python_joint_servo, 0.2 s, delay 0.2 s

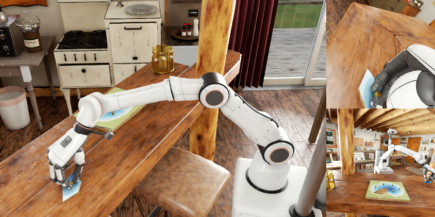R joints -15 40 64 17 58 -72, 769 300 31, 2 3 -100, 57 82 4, 5, tips 21 53 176, 34 81 178, 9 77 178, -14 57 93, -30 56 83. Torso joints 589. Base. Camera 248 1023 895, 20 -81 -55, -97 -23 0
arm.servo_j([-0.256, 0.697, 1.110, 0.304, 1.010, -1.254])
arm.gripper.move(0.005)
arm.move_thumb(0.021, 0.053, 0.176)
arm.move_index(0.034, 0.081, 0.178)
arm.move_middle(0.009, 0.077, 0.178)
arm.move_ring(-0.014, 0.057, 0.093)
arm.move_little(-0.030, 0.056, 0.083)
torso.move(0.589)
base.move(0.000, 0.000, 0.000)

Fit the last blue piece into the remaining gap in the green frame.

arm.servo_j([-0.281, 0.636, 1.197, 0.258, 0.871, -1.026])
arm.gripper.move(0.000)
arm.move_thumb(0.022, 0.064, 0.172)
arm.move_index(0.032, 0.074, 0.176)
arm.move_middle(0.008, 0.073, 0.175)
arm.move_ring(-0.014, 0.057, 0.087)
arm.move_little(-0.029, 0.057, 0.077)
